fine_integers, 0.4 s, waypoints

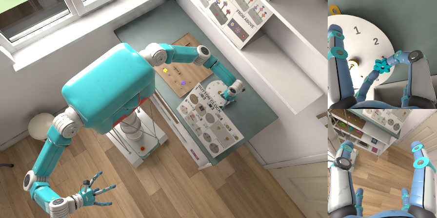R 356 -339 1234, 18 73 -66, 91 -38 -18, 126, tips 0 -73 123, 72 0 123, 0 72 123, -72 0 123. L 421 580 878, -1 0 -100, 93 36 -1, 26, tips 0 21 111, 88 0 116, 0 -18 111, -86 0 117. Base. Camera 521 -137 2346, -22 22 -95, 68 73 1
35580,-33874,123386,-20798,-12616,-7758,12610,0,-7261,12319,7238,0,12328,0,7241,12326,-7243,0,12326,42066,57979,87806,-17794,-25794,15,2567,0,2060,11069,8763,0,11552,0,-1847,11082,-8588,0,11684,0,0,0

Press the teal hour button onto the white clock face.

35565,-33865,123389,-20801,-12608,-7740,12610,0,-7253,12323,7235,0,12329,0,7235,12329,-7235,0,12329,42025,57976,87326,-17941,-25788,11,1057,0,1791,10940,8753,0,11569,0,-1498,10918,-8933,0,11365,13,3,0
